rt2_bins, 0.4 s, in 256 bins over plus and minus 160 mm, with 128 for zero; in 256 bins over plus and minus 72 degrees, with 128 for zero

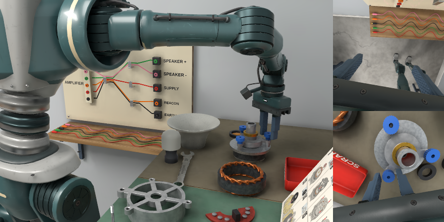R 458 -493 84, 1 0 -100, 51 86 0, 34. L 442 372 251, 0 0 -100, 0 -100 0, 110. Base. Camera -543 -737 481, 81 49 -31, 51 -86 -2

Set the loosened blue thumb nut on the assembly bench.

0 128 128 128 128 128 38 177 128 128 128 128 128 128 0 128 128 128
